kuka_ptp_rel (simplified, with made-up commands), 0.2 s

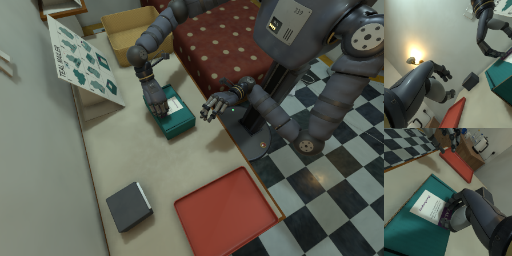R joints 62 29 -66 70 95 -70 -60, 580 -95 894, 0 0 -100, -2 100 0, 33, tips 15 23 124, 21 71 126, 4 72 125, -13 73 122, -27 75 109. L joints 28 26 -82 119 -63 -96 68, 467 79 956, 79 32 -53, -58 11 -80, 29, tips 15 -25 124, 24 -69 126, 6 -69 125, -10 -40 66, -21 -39 60. Torso joints 730. Camera 714 338 1513, -27 -39 -88, -85 52 3

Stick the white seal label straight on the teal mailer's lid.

R: PTP_REL {A1 -1.25, A2 2.26, A3 0.02, A4 5.03, A5 -0.77, A6 0.77, A7 2.67}
R: GRIP(36.0)
R: SET_thumb({thumb_x 0.1, thumb_y -1.1, thumb_z -0.3})
R: SET_index({index_x -0.1, index_y 1.3, index_z 0.2})
L: PTP_REL {A1 0.05, A2 0.01, A3 0.07, A4 -0.18, A5 0.17, A6 0.13, A7 0.14}
L: GRIP(29.3)
